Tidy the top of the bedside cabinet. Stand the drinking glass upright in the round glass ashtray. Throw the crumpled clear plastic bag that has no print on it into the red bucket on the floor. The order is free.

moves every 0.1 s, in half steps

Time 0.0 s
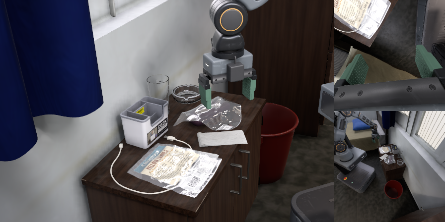C528 R526612465500600500595500530094e594511470

hold
R499502510500498500500
R494504523500494500500
R488506548500486500500
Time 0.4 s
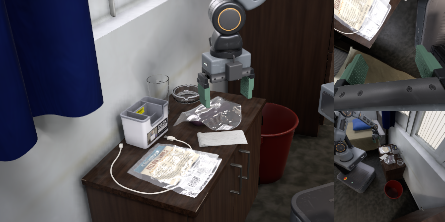C528 R525613469500600500594500533094e593512471

R483510576500480500500
R478512595500476500500
R475514600500472500500
R475514603500472500500
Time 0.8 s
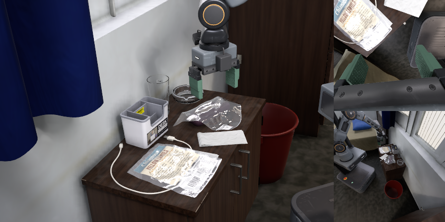C528 R520616489500600500586500551094e589515479

R477514605500472500500
R477514602501472501500
R477514602501472501500
R475514603500472500500
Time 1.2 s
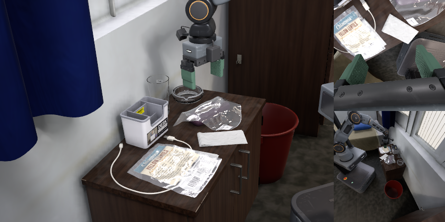C528 R515619511500600500574500567094e584522489

R475514603500472500500
R477514602501472501500
R475514603501472501500
R477514602500472500500
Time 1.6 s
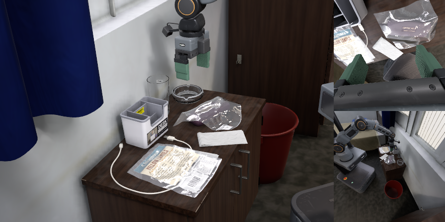C528 R509622533500600499559500581094e580533500

R478514597500474500500
R481510581501478501500
R487508555501486501500
R493504530501492501500
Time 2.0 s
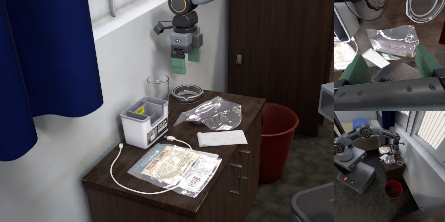C528 R506624548500600499547501588094e577547509

hold
hold
R499498499
hold
R499500499
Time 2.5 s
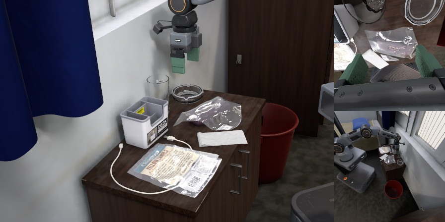C528 R506624548500600500546500589094e577548510

R492506500504500504500
R480512500506500511497
R467520498511500520500
R456526501515500527495
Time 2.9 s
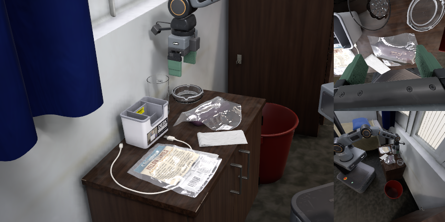C528 R502626548492600504546500589092e576548509

R449532503517500531500
R448536507515500530500
R450540512513500524500
R455540517510500521500
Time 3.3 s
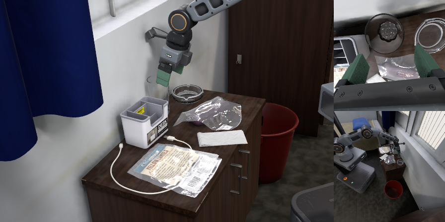C528 R491634549472595515546500589089e574552508

R459538518508500517500
R463534520507500513500
R469530517504500510500
R477522514504500507500
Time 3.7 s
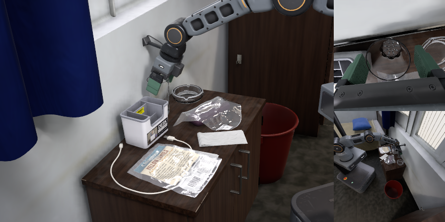C528 R483641553463591519546500589089e572564509

R487512507
hold
hold
hold
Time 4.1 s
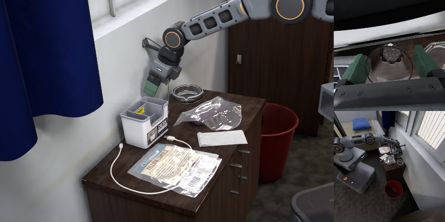C528 R481643554462590520546500589089e572568509

R501500501500500500460
R501500501500500500460
R500500500500500500460
hold
R500500500500500500460
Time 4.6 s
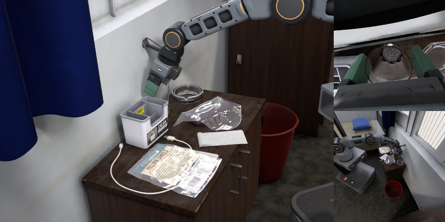C528 R481643554462590520546500589077e572568509

R500500500500500500460
R500500500500500500460
R500500500500500500490
R500500500499500501490
R501500501499500501490
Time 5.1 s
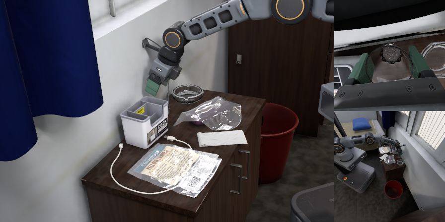C528 R481643554461590520546500589069e572568509

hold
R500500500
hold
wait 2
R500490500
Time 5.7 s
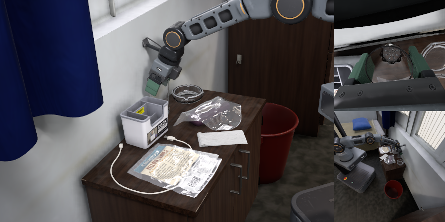C528 R481643554461590520546500589069e572568509

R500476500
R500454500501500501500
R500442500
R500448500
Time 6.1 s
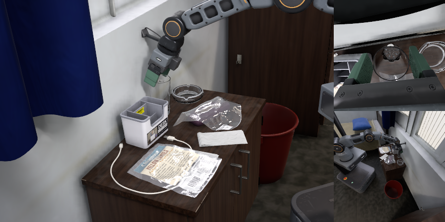C528 R481633554461590520546500589071e573561509

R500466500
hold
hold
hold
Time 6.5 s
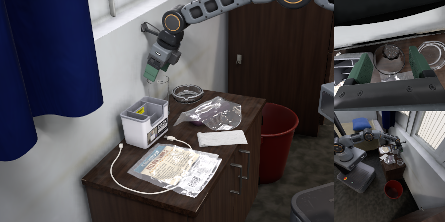C528 R481630554461590520546500589071e573558508

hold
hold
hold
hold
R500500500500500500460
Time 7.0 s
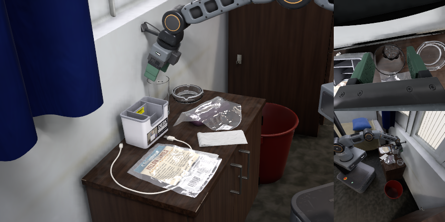C528 R481630554461590520546500589059e573558508

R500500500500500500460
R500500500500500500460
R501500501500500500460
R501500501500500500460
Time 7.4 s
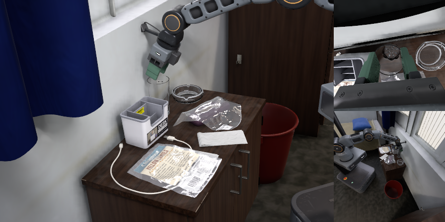C528 R481631554461590520546500589038e573558508

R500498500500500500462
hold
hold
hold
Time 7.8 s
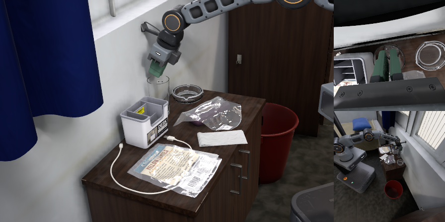C528 R481630554461590520546500589002e573558508

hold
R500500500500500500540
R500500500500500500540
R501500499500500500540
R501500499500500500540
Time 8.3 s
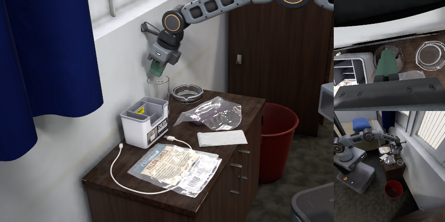C528 R481630554461590520546500589000e573558508

R500500500500500500540
R499500501500500500540
R501500501500500500540
R501500501500500500540
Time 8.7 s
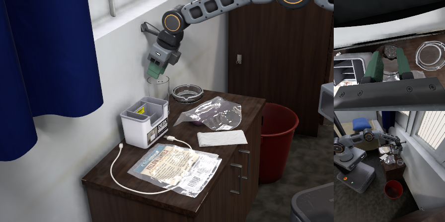C528 R481631554461590520546500589032e573558508

R500500500500500500540
R500500500500500500540
R500500500500500500537
hold
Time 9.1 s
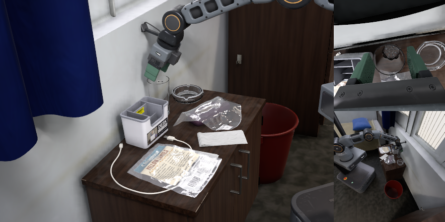C528 R481630554461590520546500589068e573558508

hold
hold
hold
hold
R501504496
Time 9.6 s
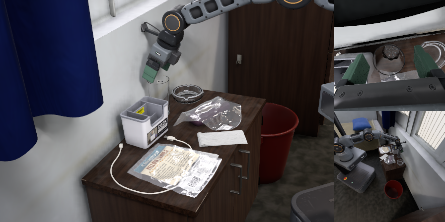C528 R481631554461590520546500589087e573558508

R503514489
R501528487
R500544494
R501550499
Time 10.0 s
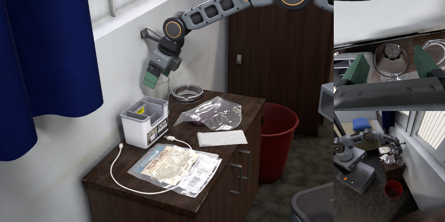C528 R482636552461590520546500589087e572560508

R500544500
R500526500
R500512500
hold
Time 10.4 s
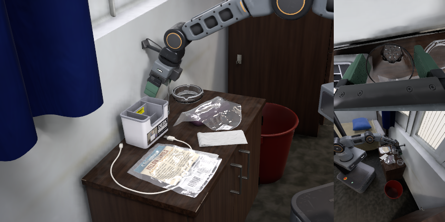C528 R482643552461590520546500589087e572565508

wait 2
R500500500500500500460
R500500500500500500460
R500500500500500500460
hold
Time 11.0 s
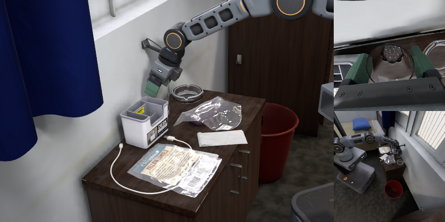C528 R482643552461590520546500589074e572565508

R500500500500500500460
R500500500500500500460
R500500500500500500490
R500500500500500500490
R500500500500500500490
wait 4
R500490500
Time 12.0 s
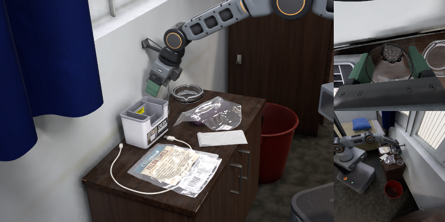C528 R482643552461590520546500589069e572565508

R500476500
R500454500
R500444500
R500448500
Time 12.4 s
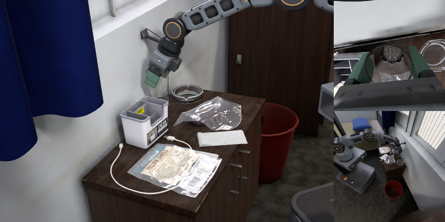C528 R482634552461590520546500589069e572559508

R501464501
R501482501
R500492500
hold
hold
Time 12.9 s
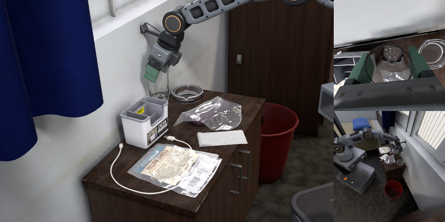C528 R482630552461590520546500589069e573556507

R511498511
R522498526
R539498545
R552498558
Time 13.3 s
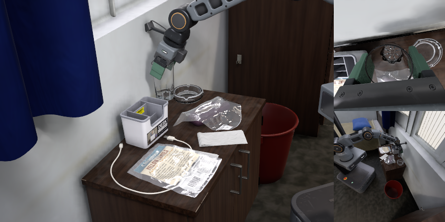C528 R487631559461590520546500589069e575554510

R562498568
R563498570
R563500570
R559502565
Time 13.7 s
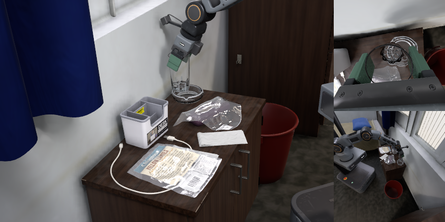C528 R501631574461590520546500589069e581549518

R539516543
R518532521
R506540506
R503534503
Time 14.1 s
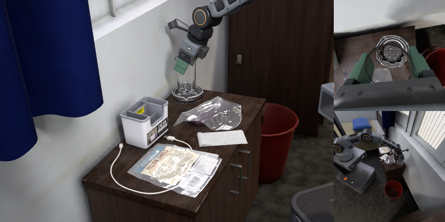C528 R505638578461590520546500589069e583552521

R500524500
R500516500
R501510499
R500506500
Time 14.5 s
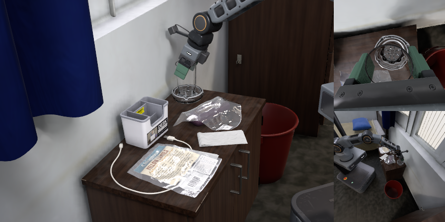C528 R505641578461590520546500589069e582555522

R500502500
hold
hold
R500498500
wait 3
R500500500500500500520
hold
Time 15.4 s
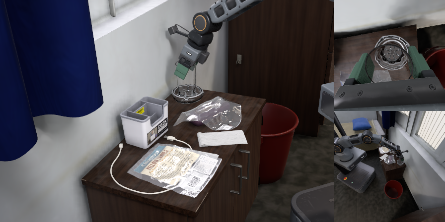C528 R505641578461590520546500589069e582556522

hold
hold
hold
hold
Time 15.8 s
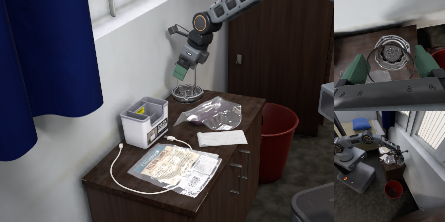C528 R504641578461590520546500589089e582556522

hold
hold
R513498493
R527496485
R547490476
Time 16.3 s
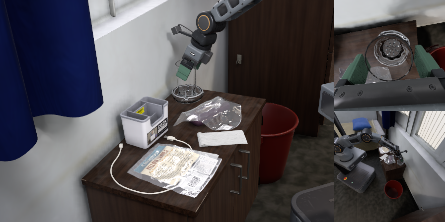C528 R508640576461590520546500589089e583552521

R561488465499500499496
R563490449496506496500
R556498434493510490488
R537508421487516484500
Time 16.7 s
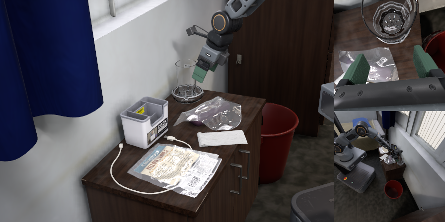C528 R521639565466592519550501586082e588537517

R523514415485522482483
R516518411483524480500
R517516410482524479493
R516516411482524479500
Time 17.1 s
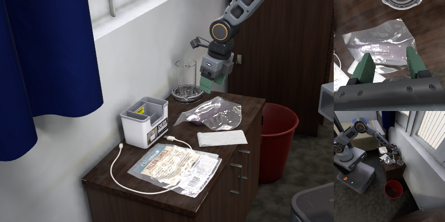C528 R525642546483598512565503576062e585533510

R515516412483522480492
R515516415483522480500
R515514421485520482500
R512510441489516486500
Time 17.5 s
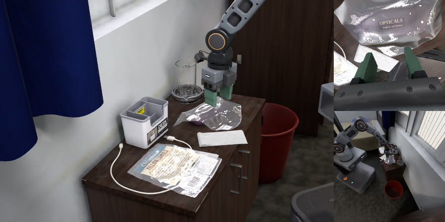C528 R528646529497600502576500565054e581533504

R507506462492510491500
R503504483
R501502493499500499497
R500500500500500500500
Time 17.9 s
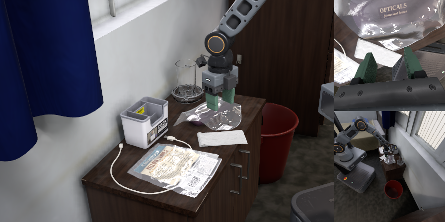C528 R529646525500600500578500563054e580533502

hold
hold
hold
hold
R504510504
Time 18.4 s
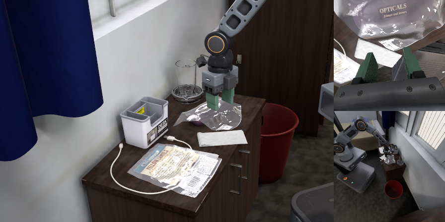C528 R529646525500600500578500562051e581533502

R510524507
R514542511
R515554513
R511556509
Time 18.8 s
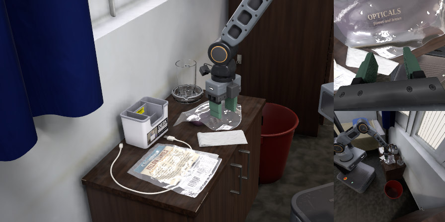C528 R532656528500600500578500562051e579538505

R504552504
R501540501
R500526500
R500512500
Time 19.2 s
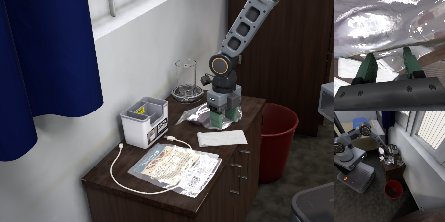C528 R532663528500600500578500562051e577544506

hold
hold
hold
hold
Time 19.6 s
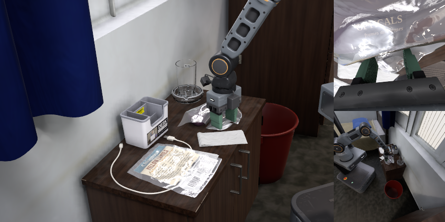C528 R532664528500600500578500562051e576545506

hold
R500502500
hold
R500502500
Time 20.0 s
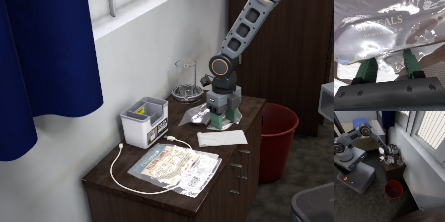C528 R532664528500600500578500562051e576545506

R500502500
R500504500
hold
R500502500
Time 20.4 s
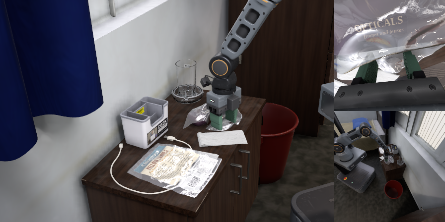C528 R532664528500600500578500562051e576545506

R500502500
R500502500
R500500500
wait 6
R500502500500500500490
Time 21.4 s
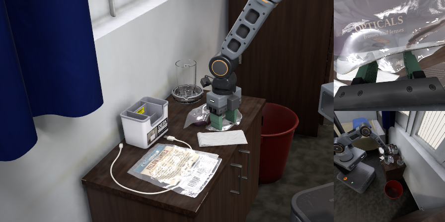C528 R532664528500600500578500562051e576545506

R500502500500500500490
R500502500500500500490
hold
R500502500500500500490
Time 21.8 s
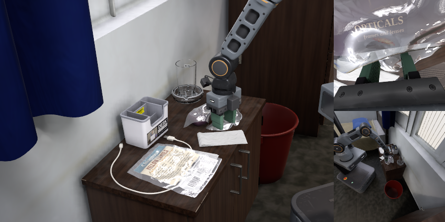C528 R532665528500600500578500562039e576545506

R500502500500500500490
R500502500500500500490
R500502500500500500490
R501502499500500500490
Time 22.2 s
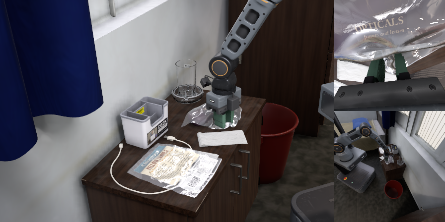C528 R532665528500600500578500562019e576545506

R501502499500500500490
R500502500499500499490
R501502501499500499494
hold
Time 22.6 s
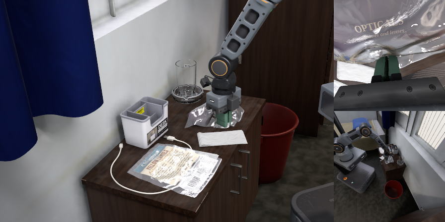C528 R532665528500600500578500562003e576546506

hold
hold
hold
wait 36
R500488500
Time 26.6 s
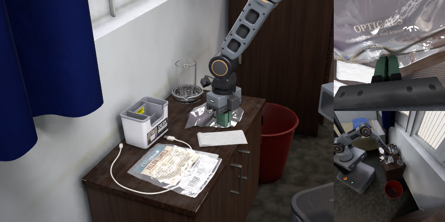C528 R532665528500600500578500562003e576545507

R500472500
R500444500500500500495
R501424499
R500414500
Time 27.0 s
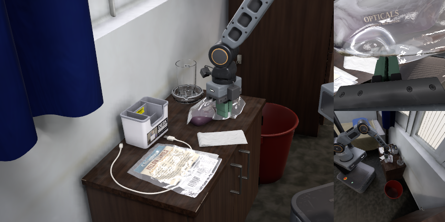C528 R532654528500600500578500562003e579537505

R500418500500500500500
R500436500
R500458500
R500482500
